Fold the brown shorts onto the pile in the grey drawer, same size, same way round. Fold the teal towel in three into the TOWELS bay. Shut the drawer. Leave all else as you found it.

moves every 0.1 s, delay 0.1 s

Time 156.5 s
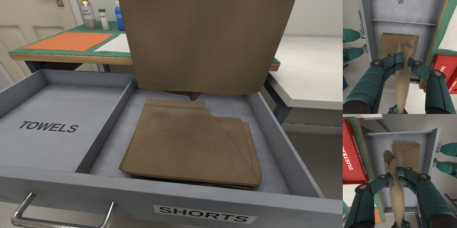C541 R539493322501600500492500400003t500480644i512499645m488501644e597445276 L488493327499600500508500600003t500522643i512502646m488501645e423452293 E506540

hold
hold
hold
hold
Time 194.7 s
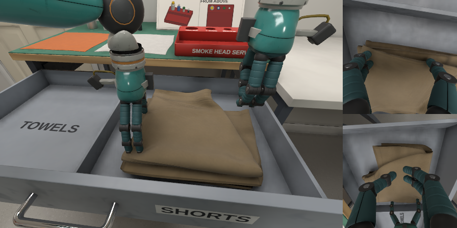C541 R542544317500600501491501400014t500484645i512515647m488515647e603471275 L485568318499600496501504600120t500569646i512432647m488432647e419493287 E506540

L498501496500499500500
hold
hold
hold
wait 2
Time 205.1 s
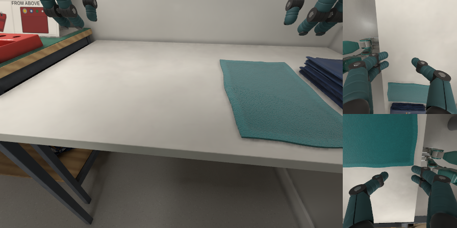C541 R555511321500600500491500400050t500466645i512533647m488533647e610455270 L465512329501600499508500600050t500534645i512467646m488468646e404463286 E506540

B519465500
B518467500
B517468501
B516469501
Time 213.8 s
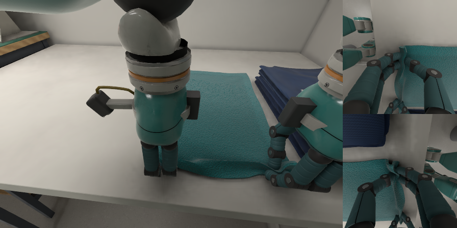C541 R547558283500600501491501400000t500483644i512501645m488501647e617479264 L502557287501600501509499600004t500518645i512496647m488498648e427493290 E506540

Lt500476489i500517490m500520489
Lt500474487i500517490m500522487
Lt500476488m500521488
hold
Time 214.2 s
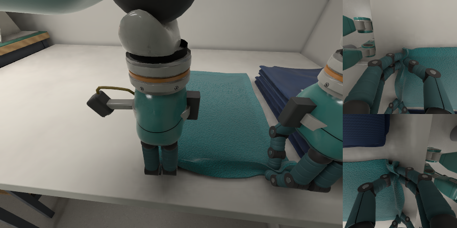C541 R547558283500600501491501400000t500483644i512501645m488501647e617479264 L502558287501600501509499600000t500514644i512499645m488499647e427493290 E506540

L499503499
R501504500
hold
R501503499 L499504500
hold
hold
L499503499
hold
L499503500
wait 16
R501499501 L499499500
R501494502 L498494501
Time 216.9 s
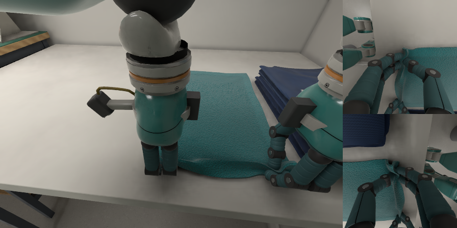C541 R547558283500600501491501400000t500483644i512501645m488501647e617478264 L502558287501600501509499600000t500514644i512499645m488500647e427493290 E506540

R502488503499500499500 L498488504499499501500
R502484504 L499484505
R502485509m500482490 L500485508
R502488513 L500487513
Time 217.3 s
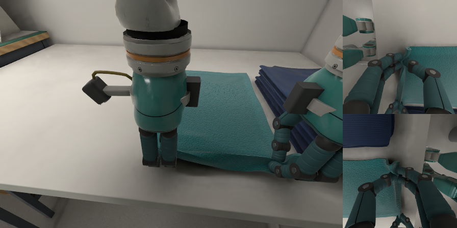C541 R547553284500600500491500400000t500484644i512500645m488499646e617476264 L502553288500600500508500600000t500514644i512499645m488500647e427490291 E506540

R502490515 L501489515
R502489515 L501490515
R502489515 L501489515
R502489515 L501489516
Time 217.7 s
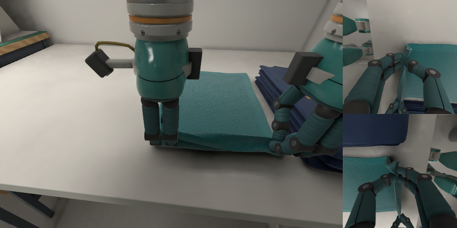C541 R548547290500600500491500400000t500484644i512500645m488499646e616472265 L502547294500600499508501600000t500514644i512499645m488500647e427487292 E506540

R502490516 L501490515
R502490516 L501490515
R503489515 L501489515
R502489515 L501489516
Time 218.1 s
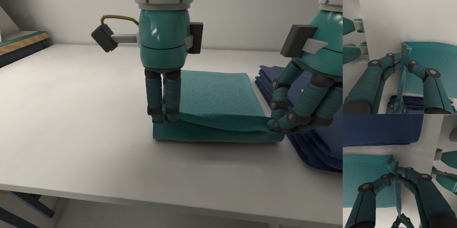C541 R549542298500600499491499400000t500484644i512500645m488499646e615469267 L503542301500600499508501600000t500514644i512499645m488500647e428482293 E506540

R502489515 L502489516
R502491515i500484491 L501491515
R502499515 L501499514
R502507514 L501507514
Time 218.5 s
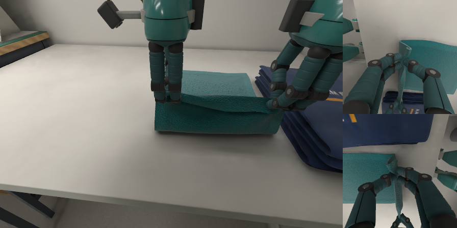C541 R549537304500600499491499400000t500484644i512500645m488499646e613468268 L504537308500600499508501600000t500514644i512499645m488500647e430480294 E506540

R503512514 L502512514
R502514514 L502514514
R502515514 L501514514
R502514514 L501514514
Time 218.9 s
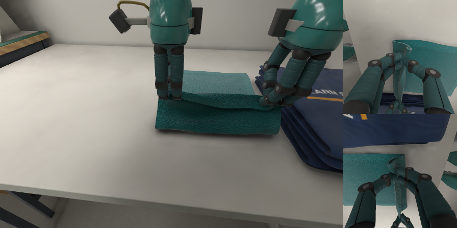C541 R550541310500600499491499400000t500484644i512500645m488499646e611470270 L504541313500600499508501600000t500514644i512499645m488500647e432482294 E506540

R502514514 L501515513
R503514513 L501514513
R502511510 L501512511
R501508508 L501509508
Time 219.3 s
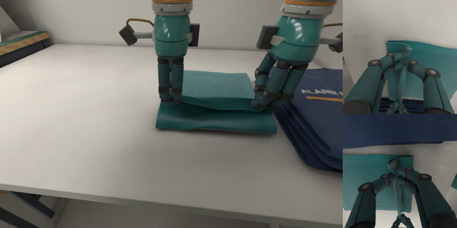C541 R551548316500600499491499400000t500484644i512500645m488499646e608474272 L505548320500600499508501600000t500514644i512499645m488500647e435484294 E506540

hold
hold
hold
hold
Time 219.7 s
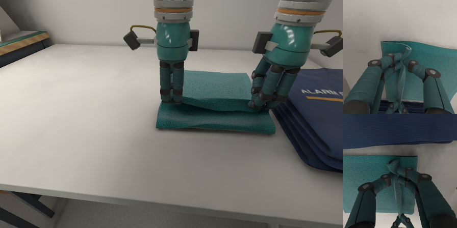C541 R551549318500600499491499400000t500484644i512500645m488499646e607475272 L505549322500600499508501600000t500514644i512499645m488500647e435485294 E506540

R501503505503500500500 L500503504503500500500
R502506509506500500500e501498500 L501505508506501499500
R502506510508500499500e501499499 L502506509507501499500
R501505509508500499500e502501499 L502505509507500499500
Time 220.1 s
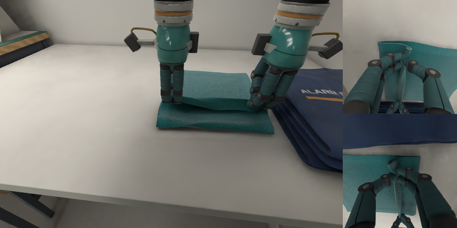C541 R551551320501600505492505400000t500484644i512500645m488499646e608475272 L505551324500600505509495599000t500514644i512499645m488500647e435485293 E506540

R500503505 L501503505
hold
hold
hold
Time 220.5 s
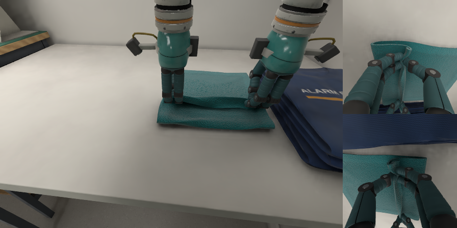C541 R551552322501599510492510401000t500484644i512500645m488499646e608475272 L506552326501600510509490599000t500514644i512499645m488500647e435486294 E506540

hold
hold
L500501500
L499501500
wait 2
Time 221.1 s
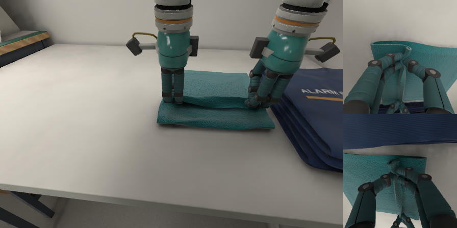C541 R551552322501599510492510401000t500484644i512500645m488499646e608475272 L506552326501600510509490599000t500514644i512499645m488500647e435486294 E506540

hold
Rt500520491i500488493m500487492 Lt500481490i500512493m500516490
Rt500506497i500504499m500504498 Lt500495497i500496499m500498497
Rt500490501i500523502m500518501 Lt500511501i500477502m500483500
Rt500484501i500529502m500524501 Lt500518502i500477502m500477501
Rt500482502i500526501m500526501 Lt500520502i500474501m500474500
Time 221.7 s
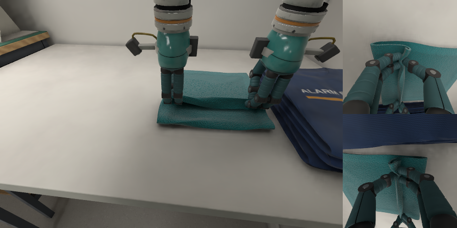C541 R551552322501599510492510401004t500484643i512506645m488505645e608475272 L506552326501600510509490599003t500515643i512493645m488495645e435486294 E506540

Rt500491501i500514500m500518500 Lt500510501i500485500m500481500
Ri500505500m500510500 Li500493500m500490500
hold
hold
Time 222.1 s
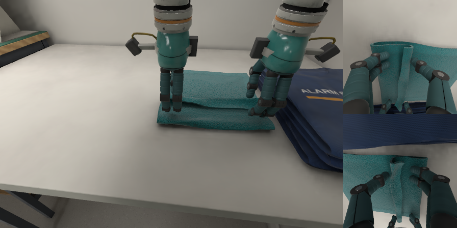C541 R551552322501599510492510401045t500468646i512531646m488530646e608475272 L505552326501600510509490599045t500532646i512470647m488470646e435486293 E506540

hold
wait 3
R500500503503500500500 L501501503504500500500
R500501505507500500500 L501501506507500499500
R500501507509500500500 L501500508509500499500
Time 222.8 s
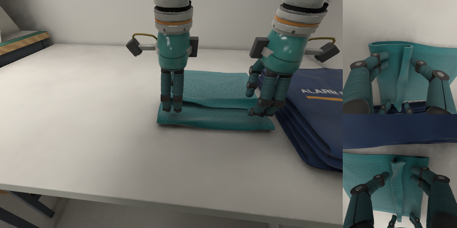C541 R551552324501599515492515402045t500468646i512531646m488531646e609475271 L506552327501599515509485598045t500532646i512470647m488469647e434486293 E506540

R500501509509500499500 L501500511510500499500
R501501512506500499500 L502500513507500499500
R501500513503500500500 L501501514
R502500514 L502500514
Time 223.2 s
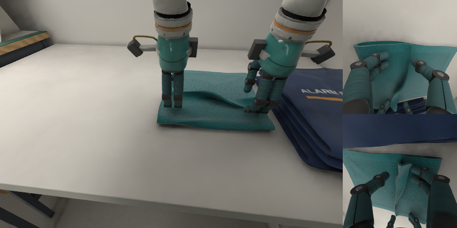C541 R551552329502597525492525403045t500468646i512531646m488531646e609476271 L506552333502597525509475596045t500532646i512470647m488469647e434486293 E506540

R502500514 L502500514501500500500
R501500514501500500500 L501500513
R501500514 L501500513
R501500514 L502500514
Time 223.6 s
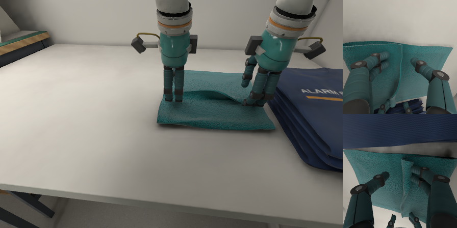C541 R552552335502597525492525404045t500468646i512531646m488531646e606476273 L507552339502597526509474596045t500532646i512470647m488469647e437485294 E506540

R501500514 L502500514
R501499514501500500500 L502499514501500499500
R502498514 L502499513
R502498513 L503498513
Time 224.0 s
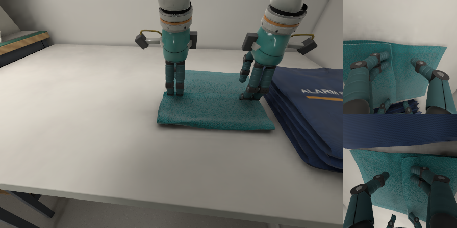C541 R553552340502597526492526404045t500468646i512531646m488531646e604477274 L507552344503596526508474596045t500532646i512470647m488469647e439485294 E506540

R502498513 L503498513
R503497513 L503497513
R503496512499500500500 L503496512499500500500
R502493510498500500500 L503493510498500501500
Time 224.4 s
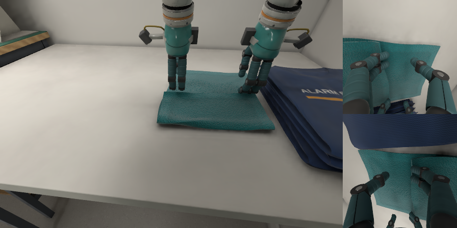C541 R554550347502597525492525404045t500468646i512531646m488531646e600477276 L509550351503597526508474596045t500532646i512470647m488469647e445484295 E506540

R502490509497500500500 L503490508497500501500
R502489508496500500500 L503488508496500500500
R502488507496500500500 L502488508496500500500
R501491506497500500500 L502491505497500501500
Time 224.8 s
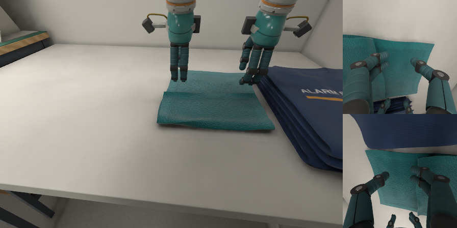C541 R554545350501598520492520402045t500468646i512531646m488531646e596475278 L510545354502598520509480598045t500532646i512470647m488469647e450481295 E506540

R501494504497500500500 L501493504498500500500
R500497502 L501497502498500500500
R500498501
hold
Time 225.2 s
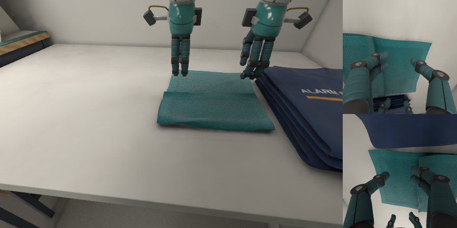C541 R555544351501599517492517402045t500468646i512531646m488531646e595474279 L510544355502598517509483598045t500532646i512470647m488469647e453480295 E506540

hold
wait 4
L500499501
hold
L500500500
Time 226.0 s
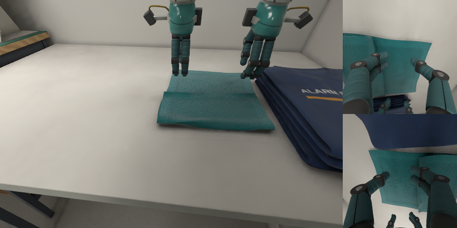C541 R555544351501598517492517402045t500468646i512531646m488531646e595474279 L510543355502598517509482598045t500532646i512470647m488469647e453480295 E506540

hold
B504500500
B516499500
B532499500
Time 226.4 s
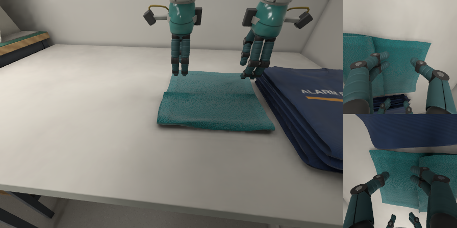C540 R555543351501598518492518402045t500468646i512531646m488531646e595474281 L510543355502598518509482598045t500532646i512470647m488469647e453480296 E506540

B544498500
B549498500
L500501501500500500500 B545498500
B534498500
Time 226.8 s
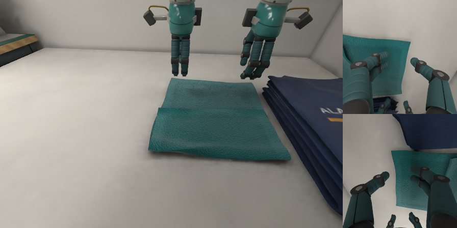C541 R555544351501599517492517402045t500468646i512531646m488531646e595474278 L510544355502598517509483598045t500532646i512470647m488469647e453480294 E506540

B518499500
L500498497
R499498496
hold
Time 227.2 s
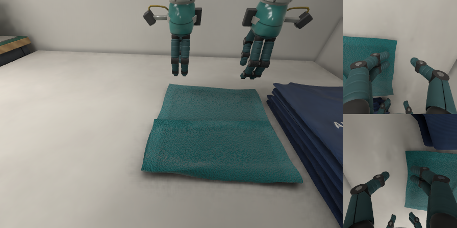C541 R555544351501599517492517402045t500468646i512531646m488531646e595474279 L510543355502598518509482598045t500532646i512470647m488469647e453480295 E506540

hold
hold
hold
hold
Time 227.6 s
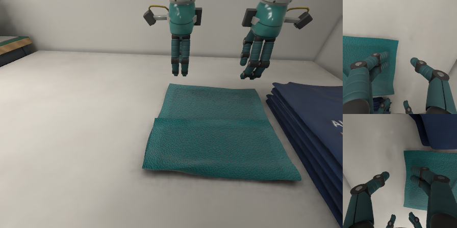C541 R555544351501599517492517402045t500468646i512531646m488531646e595474279 L510544355502598518509482598045t500532646i512470647m488469647e453480295 E506540

hold
hold
hold
R500502498498500500500 L500502498498500500500
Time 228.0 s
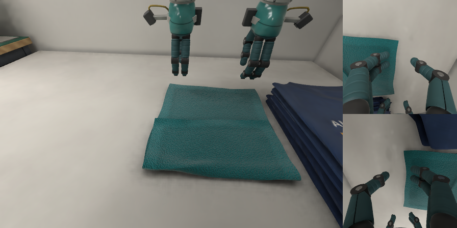C541 R555544351501598517492517402045t500468646i512531646m488531646e595474279 L510544355502598518509482598045t500532646i512470647m488469647e453480295 E506540

R500504495496500500500 L500504496496500500500
R500507492495500501500 L500508495494500501500
R500510490493500501500 L500510494493500501500
R500511489492500501500 L501511493492500501500
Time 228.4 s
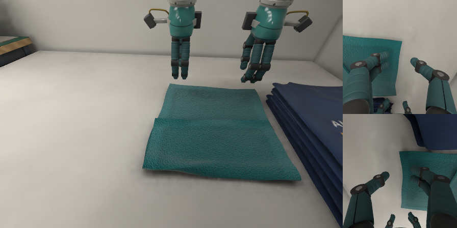C541 R555546348501599511492511401045t500468646i512531646m488531646e594475279 L510546353501599511509489599045t500532646i512470647m488469647e455481295 E506540

R500510490492500501500 L500511493492500501500
R500511492493500500500 L500512494493500501500
R500513495494500500500 L500513496494500501500
R500512498496500500500 L501511498496500500500
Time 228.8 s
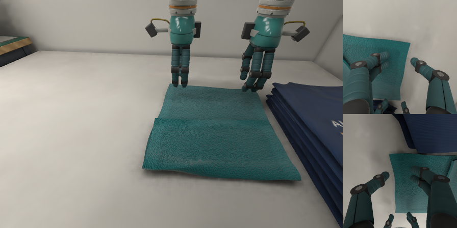C541 R555551344500600500491500400045t500468646i512531646m488531646e591477280 L510551350500600500509500600045t500532646i512470647m488469647e462482293 E506540

R500509500498500500500 L500508500498500500500
R500504500 L500504501
L500502500
R500500500500500500500 L500500500
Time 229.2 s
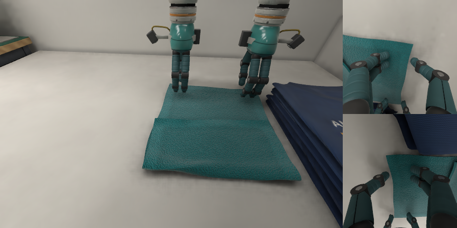C541 R555554344500600497491497400045t500468646i512531646m488531646e589480281 L510554350500600497509503600045t500532646i512470647m488469647e468483291 E506540

R500500500
hold
R500501500 L500501500
R500503500 L500503500
R500504500 L500504500
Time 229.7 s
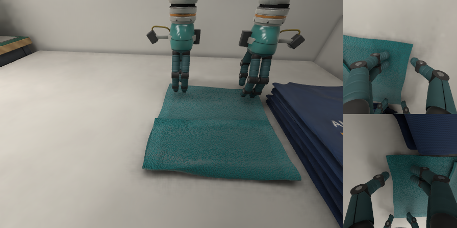C541 R555554344500600497491497400045t500468646i512531646m488531646e589480281 L510554350500600497509503600045t500532646i512470647m488469647e468484291 E506540

R500504500 L500503500
R500504500 L500503500
R500504500 L500504500
R500503500 L500503499
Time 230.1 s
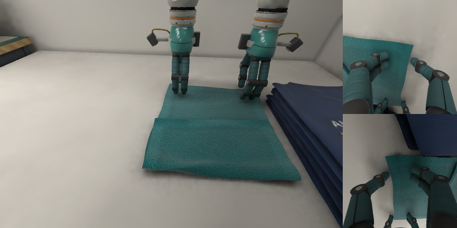C541 R555556344500600497491497400045t500468646i512531646m488531646e588481281 L510556350500600497509503600045t500532646i512470647m488469647e469484290 E506540

R500503500 L500503500
R500504500 L500504500
R500505500 L500503500
Rm500500501
